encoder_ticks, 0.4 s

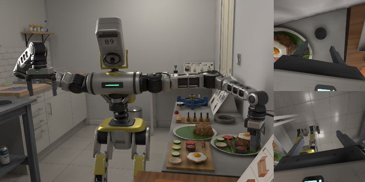R joints 142 70 -105 119 -57 111 -126, 300 -290 325, 0 0 -100, 0 -100 0, 110. L joints 62 95 -74 68 97 -81 34, 287 670 85, 0 0 -100, 88 -47 0, 74. Torso joints 375. Base. Camera 1314 326 534, -97 -16 -19, -15 99 -4
3666,2840,856,3406,1403,3305,610,110,2755,3134,1212,2819,3150,1131,2433,74,375,0,0,2048

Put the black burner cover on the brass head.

3666,2839,855,3406,1403,3305,610,110,2745,3065,1210,2698,3143,1146,2450,74,375,0,0,2048
